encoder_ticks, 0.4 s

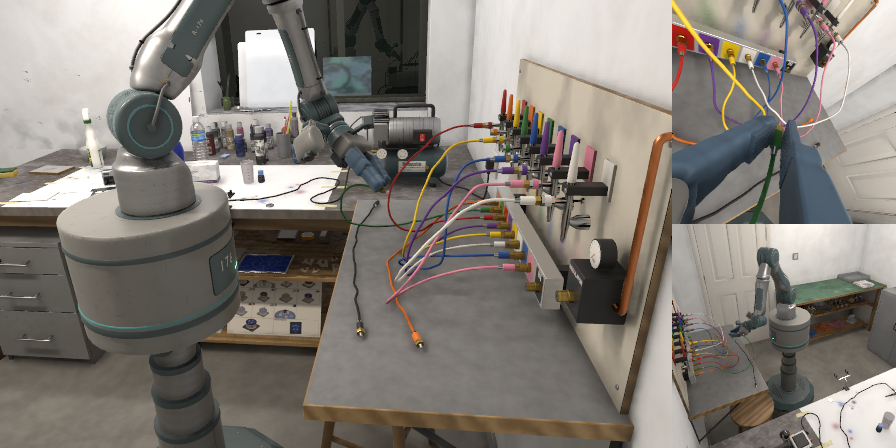R joints -39 32 131 94 -59 139, 488 95 1036, 60 -62 -52, -53 -78 32, 12. Torso joints 266. Base. Camera 543 -916 1363, -14 91 -38, 99 13 -4
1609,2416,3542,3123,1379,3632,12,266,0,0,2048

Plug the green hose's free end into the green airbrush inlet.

1672,2303,3515,2957,1472,3448,8,266,0,0,2048
